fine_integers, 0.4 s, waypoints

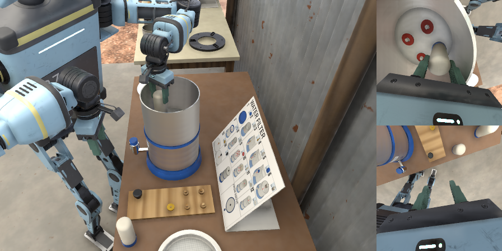R 337 -139 359, -1 1 -100, 49 -87 -1, 50. L 322 177 306, -1 1 -100, -99 12 1, 47. Base. Camera 846 -478 962, -38 61 -69, 86 52 -1
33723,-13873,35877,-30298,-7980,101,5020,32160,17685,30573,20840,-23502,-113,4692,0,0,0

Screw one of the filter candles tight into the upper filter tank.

33739,-13854,35851,-30300,-7979,103,5020,32152,17687,30572,14557,-27852,-108,3721,2,4,-1
